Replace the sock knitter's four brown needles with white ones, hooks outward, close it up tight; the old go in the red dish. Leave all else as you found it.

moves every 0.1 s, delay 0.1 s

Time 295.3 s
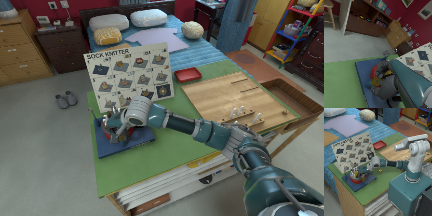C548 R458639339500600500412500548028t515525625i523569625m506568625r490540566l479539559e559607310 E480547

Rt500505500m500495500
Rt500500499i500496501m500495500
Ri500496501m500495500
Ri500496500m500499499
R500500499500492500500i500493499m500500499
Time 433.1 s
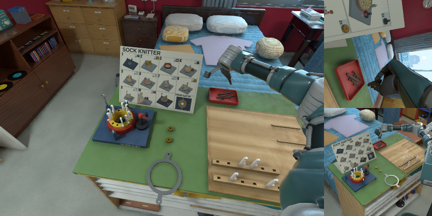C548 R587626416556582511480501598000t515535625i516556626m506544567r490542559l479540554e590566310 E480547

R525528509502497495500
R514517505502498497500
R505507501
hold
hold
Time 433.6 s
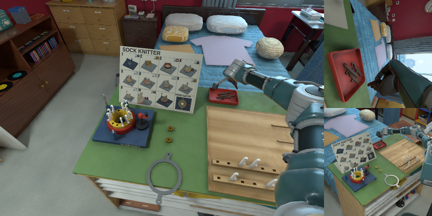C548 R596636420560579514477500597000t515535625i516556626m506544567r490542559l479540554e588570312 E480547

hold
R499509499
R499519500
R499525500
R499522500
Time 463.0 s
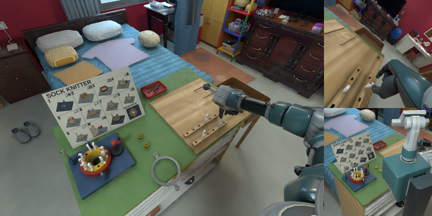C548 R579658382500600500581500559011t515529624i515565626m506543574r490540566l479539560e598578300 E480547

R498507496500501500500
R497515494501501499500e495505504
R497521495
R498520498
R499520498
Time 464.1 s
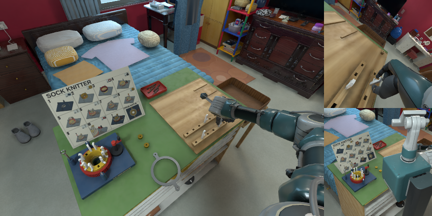C548 R579670381501600500581499558011t515529624i515565626m506543574r490540566l479539560e594583302 E480547

hold
hold
R499498498
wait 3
Rt500503500i500496500
R500499499t500505500i501494500
Rt500505500i501494500
Rt500505500i501493500
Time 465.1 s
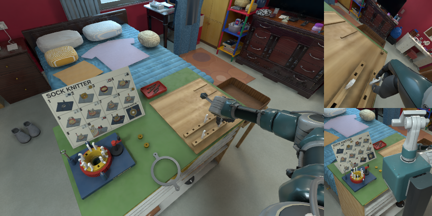C548 R579670381501600500581499558005t515532624i516561626m506543574r490540566l479539560e595583302 E480547

Rt500504500i501494500
Rt500504500i501494500
R499500499t500502499i500496499
Rt501506498i501493497m500500498r500500498l500500498
R499500499m500500497r500500497l501500497
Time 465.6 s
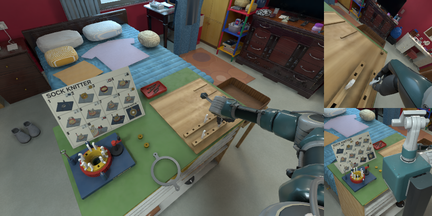C548 R579670381501600501581499558000t515534625i516556626m506543574r490540566l479539560e594583302 E480547

Rt501508498i501493498m500500497
Rm500500497r500500497l501501497
Rm500500497r500500497
hold
Rm500500497r500501498l500501498
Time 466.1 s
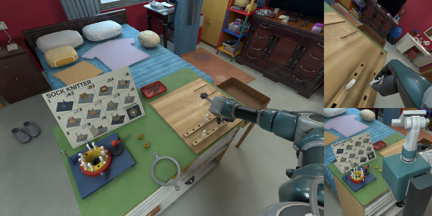C548 R579670381501600500581499558000t515535624i516556626m506544569r490540561l479540555e594583302 E480547

R500495499
R500488499
R500481499
R499478498
R499478498
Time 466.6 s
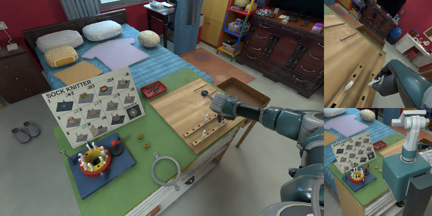C548 R579664381501600501582499558000t515535624i516556626m506544567r490541560l479541554e596580301 E480547

R499478499
R500482499
R499489499
hold
hold
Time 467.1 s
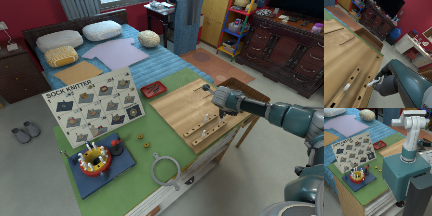C548 R579658381500600500581499558000t515535624i516556626m506544567r490541560l479541554e598578300 E480547

hold
R496485497
R489472495500499500500
R473469491500492500500e505487499
R456478487500484500500
R445485484500479500500
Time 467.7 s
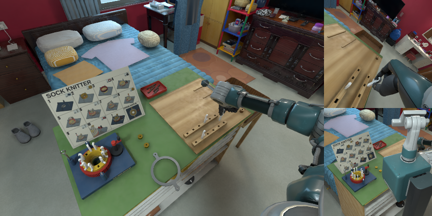C548 R571649379500600500577499563000t515535624i516556626m506544567r490541560l479541554e600574300 E480547

R442489483500478500500
R441490482500479500500
R441490482500479500500
R441490482499478500500
R442490483500478500500e487503512
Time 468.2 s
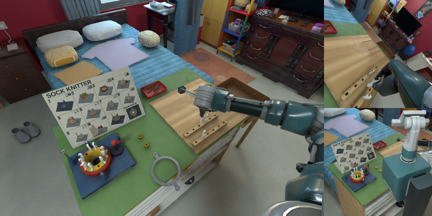C548 R543643372501600501549499587000t515535624i516556626m506544567r490541560l479541554e596576303 E480547

R442490483500478500500e484503514
R441490482500479501500e483505514
R441490482500479501500e480506515
R442490482500478500500e478505516
R442490483500478500500
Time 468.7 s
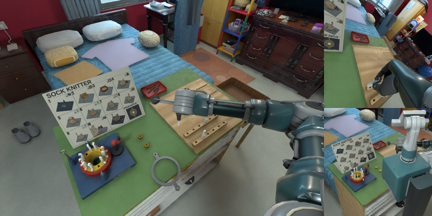C548 R517639364500600500517500598000t515535624i516556626m506544567r490541560l479541554e589578309 E480547

R442490482500478500500
R442489483500479500500
R442489482500479500500e469502517
R442490482500479500500e467500517
R442490482500478500500e465499516
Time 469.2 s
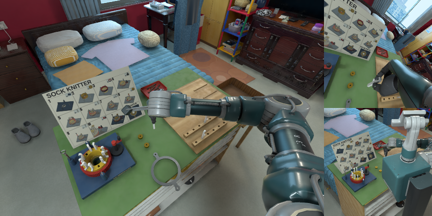C548 R485634355500600500476500597000t515535624i516556626m506544567r490541560l479541554e571580319 E480547

R441491482500478501500
R441493483500479501500
R441495482500479500500
R441497482500478500500e458498510
R441500482500478500500
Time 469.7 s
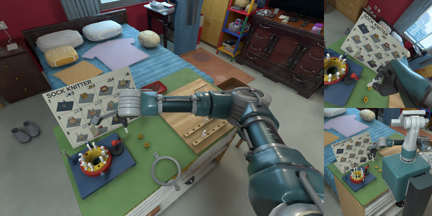C548 R456630347501600500442501582000t515535624i516556626m506544567r490541560l479541554e551581326 E480547

R442501483500479501500
R442504482500479501500
R442505482500479501500
R444507483501479500500e453499497
R449510485501481500500e456498495
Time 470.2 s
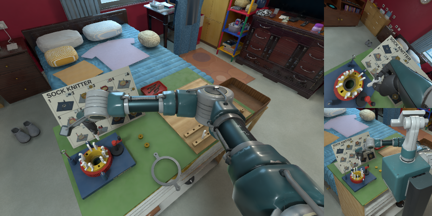C548 R430632340500600499418501558000t515535624i516556626m506544567r490541560l479541554e533582327 E480547

R465516490501488501500
R482520494500495501500
R496515498
R500506499
hold
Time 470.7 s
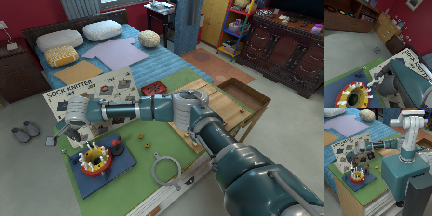C548 R415639336500600500409500542000t515535624i516556626m506544567r490541560l479541554e520583324 E480547

hold
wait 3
R500501498
hold
hold
hold
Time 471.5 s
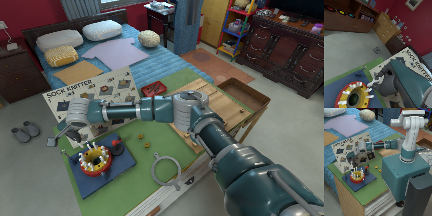C548 R415640336500600500409500542000t515535624i516556626m506544567r490541560l479541554e520584324 E480547

R500507499501500502500
R500515498501500504500
R500521498501501503500
R499520498
R499519498
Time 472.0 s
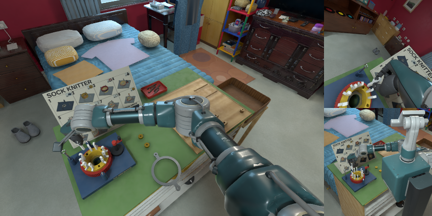C548 R415646336497600501410497543000t515535624i516556626m506544567r490541560l479541554e521587323 E480547

R499518499
R500515499
R500512499
R500508499
hold
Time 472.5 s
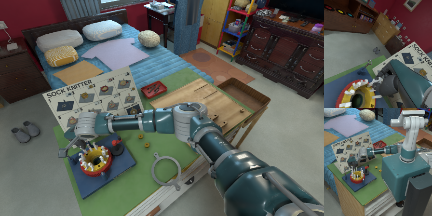C548 R415653336497600501410496543000t515535624i516556626m506544567r490541560l479541554e521592321 E480547

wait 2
R500500498
R500502498
R500503498500499501500
R499504499
R500504499
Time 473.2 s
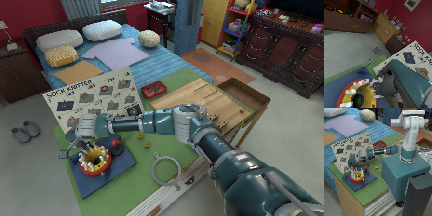C548 R415655335496600501409496542000t515535624i516556626m506544567r490541560l479541554e521593320 E480547

R500503499
R500502499
hold
hold
hold
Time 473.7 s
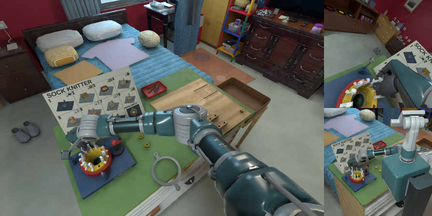C548 R415656336496600501409496542000t515535624i516556626m506544567r490541560l479541554e521594320 E480547

R499503498
R499507498
R500510498
R500510499
R500510499
R499509499e496501498
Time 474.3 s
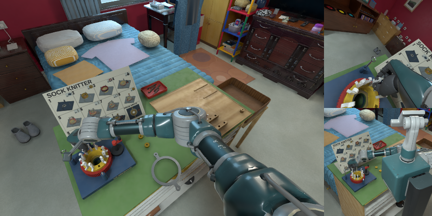C548 R415660336496600501409496542000t515535624i516556626m506544567r490541560l479541554e520596319 E480547

R499509498e496501498
R499508498e497502498
R500506499
R500503499
hold
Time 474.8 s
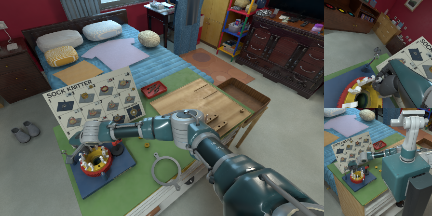C548 R415664336496600501409496542000t515535624i516556626m506544567r490541560l479541554e519597318 E480547

hold
Rt500503499i501496499
Rt500499500i500499500
Ri500501500
Rt500498500i499502500
Rt500498500i500503500
Rt500497500i499503500
Rt500494500i499508499m500500502r500500502l500500502
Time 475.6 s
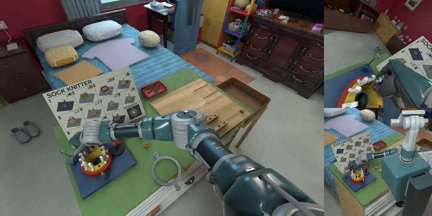C548 R415664335496600501409496542004t515532625i516559626m506544567r490541560l479541554e519597318 E480547

Rt500496500m500500505r500499504l500499504
Rt500498500m500500505r500499505
Ri500502500m500500505l501498503
R500493499m500500502r500500502l500500501
R500481499m500500502r500500502l500500501
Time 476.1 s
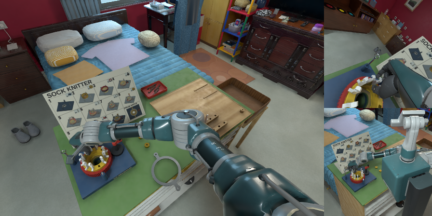C548 R415664335496600501409496542011t515528625i515565625m506543573r490540565l479539558e520597318 E480547

R500472499l500500501
R499472498
R499479498
hold
R500497499
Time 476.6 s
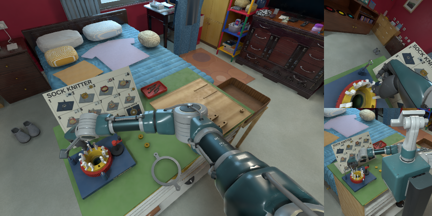C548 R415653335495600501409495542011t515529625i515565626m506543574r490540566l479539559e521592321 E480547

hold
hold
R504486500501501500500
R511474503501503500500e511486509
R528474509500510500500
R544487514499517499500
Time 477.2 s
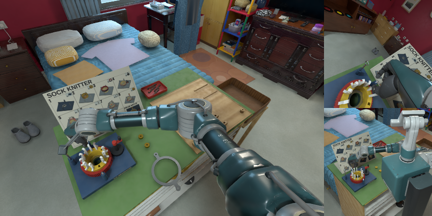C548 R420646337496600502412495547011t515529625i515565626m506543574r490540566l479539559e526589323 E480547

R554497518499522499500
R556500520500523499500
R556502520500524499500e542502498
R556502519500524499500e540500496
R556502519499524499500e538499495
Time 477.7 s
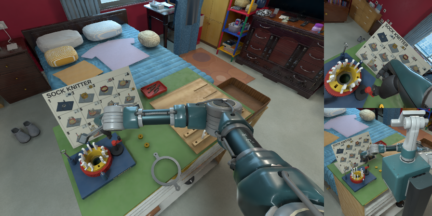C548 R447645347497600503437496577011t515529625i515565626m506543574r490540566l479539559e547590323 E480547

R556502519499524499500
R556502520499524499500
R555502520500524499500
R556502520500523499500e532496491
R556502519500523499500e531494491
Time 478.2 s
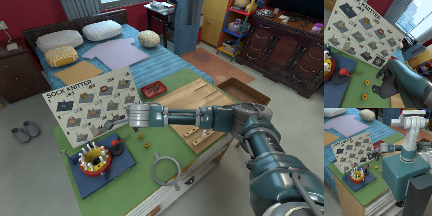C548 R476646357499600502473497596011t515529625i515565626m506543574r490540566l479539559e565590318 E480547

R556502520499524500500e529494490
R555502519499524500500e526494490
R556501520499524500500
R556501519499523499500
R556501520500523499500
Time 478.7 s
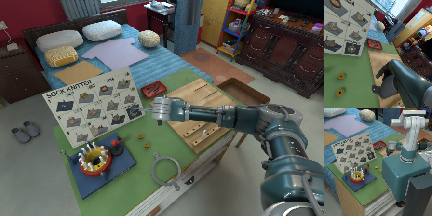C548 R504647368499600501514499599011t515529625i515565626m506543574r490540566l479539559e578587313 E480547

R556502519500523499500
R556502519500524500500e517492492
R556501520499524500500e514491494
R556500520499524500500e512492494
R556501520499524500500e509495495
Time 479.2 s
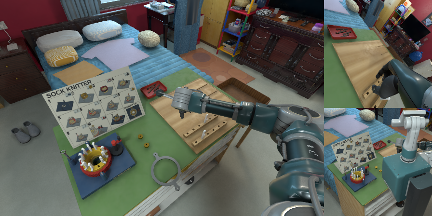C548 R530648377500600500549500587011t515529625i515565626m506543574r490540566l479539559e585584309 E480547

R556501519500523500500e507497496
R555502519500523500500e505497498
R550508517500520500500
R542514514500517499500
R525520508500510499500
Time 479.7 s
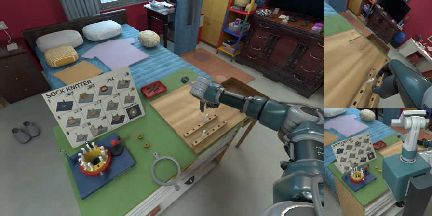C548 R559651387499600499580501560011t515529625i515565626m506543574r490540566l479539559e588583307 E480547

R509522502
R500515499
hold
hold
R499499498
hold
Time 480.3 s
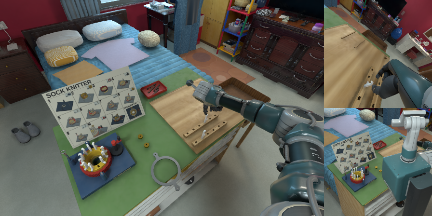C548 R561658388500600500582500557011t515529625i515565626m506543574r490540566l479539559e587585308 E480547

hold
hold
hold
R499498499
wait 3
R498508499
R497517499501500500500
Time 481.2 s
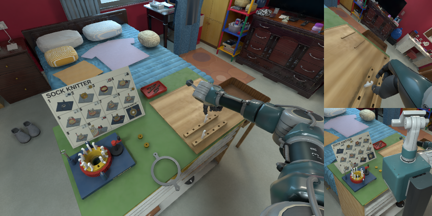C548 R561657388500600500582500557011t515529625i515565626m506543574r490540566l479539559e587585308 E480547

R497522499
R499520499
R500519499
R499518498
R499511499
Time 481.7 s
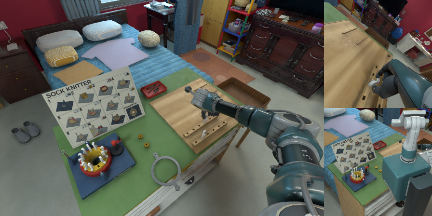C548 R560669388500600500582500557011t515529625i515565626m506543574r490540566l479539559e583591308 E480547

hold
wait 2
R500499498t500506500i500495500
hold
R501499498i500494500
R500499498t500505500i501494500
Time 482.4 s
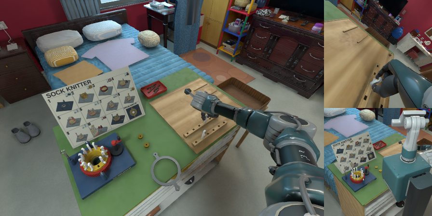C548 R561670388500600500582500558004t515533625i515561626m506543574r490540566l479539559e583591308 E480547

Rt500505500i501494500
Rt500505500i501494500
Rt500503499i500496499
Rt501506497i501493497m500500497r500500497l500500498
Ri501494497l501500497
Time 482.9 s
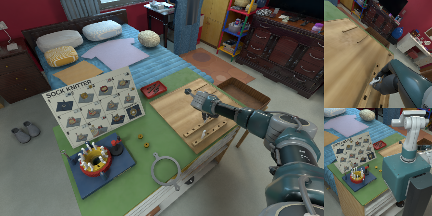C548 R561670388500600500582500557000t515535625i516557626m506543574r490540566l479539559e583591308 E480547

R500496499t501510498i501492498m500500497r500500497
R500488499m500500497r500500497l501501497
R500481499e506489501
R499478498i502491497m500500497r500500497
R500478498t501508497m500500497r500501498l500501498
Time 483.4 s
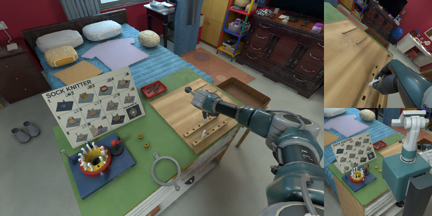C548 R561665388500600500582500557000t515537625i516557626m507544569r490540561l479540555e585588308 E480547

R499478499
R500481499
R499489499r499501499
hold
hold
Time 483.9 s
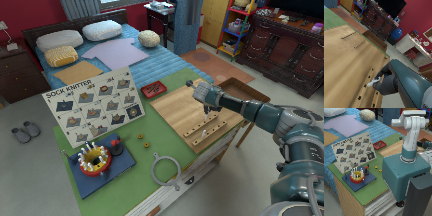C548 R561658388500600500582500558000t515536625i517557626m507544567r490541560l479541553e587585308 E480547

R495485497
R487471494500499500500
R470469488500497500500
R453480481500495500500
R441489479500494500500e483504511
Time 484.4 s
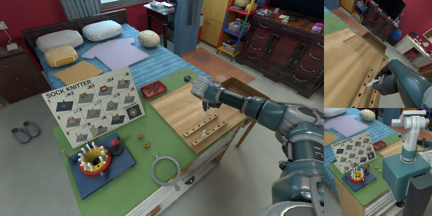C548 R553649385500600500580500560000t515536625i517557626m507544567r490541559l479541553e586584309 E480547

R439491480500493500500
R438492481499493500500
R437493483499494500500
R437493487500494500500e463507517
R436493490500493500500
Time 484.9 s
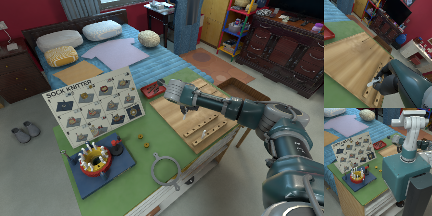C548 R522645377500600500573500568000t515536625i517557626m507544567r490541559l479541553e572588316 E480547

R437493491500493500500
R436493492500494500500
R436493492500494500500
R436492493500493500500e449499511
R436492493500493500500e449496508
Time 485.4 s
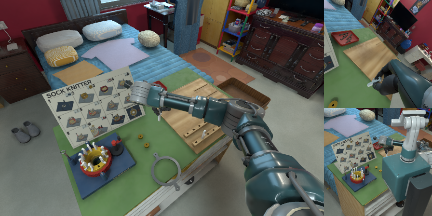C548 R494642374500600500566500575000t515536625i517557626m507544567r490541559l479541553e554591321 E480547

R437492492500494500500e448496505
R438493487500494500500t502508498i500492498e448498501
R439493481500493501500e451497498
R442493473500493501500
R445492467501494500500
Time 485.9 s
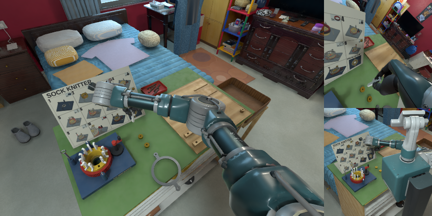C548 R460638368500600499556501583000t516536625i516557626m507544567r490541559l479541553e524589323 E480547

R450493460501494500500
R454493456501493500500e464500490
R458495453500493500500e467501488
R461497456500494500500e468496489
R472508468e476496491
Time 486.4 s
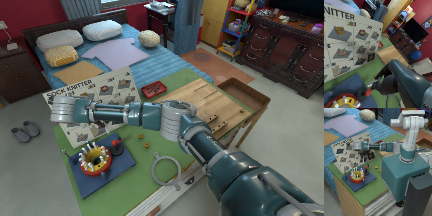C548 R437635348500600500546500589000t516536625i516557626m507544567r490541559l479541553e506589318 E480547

R485516483e486494496
R496515493e495497499
R499506498499499501500
hold
hold
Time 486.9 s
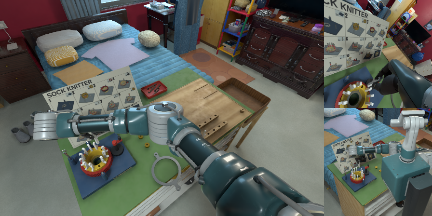C548 R431640341500600500544500590000t516536625i516557626m507544566r490541559l479541553e503587317 E480547

hold
hold
hold
R501500499
hold
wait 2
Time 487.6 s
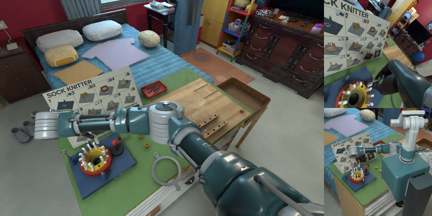C548 R431640341500600499544501590000t516536625i516557626m507544566r490541559l479541553e503587317 E480547

R499507498503499499500e496498499
R498514498506497498500
R498519498
R499520499502499499500
R500519499
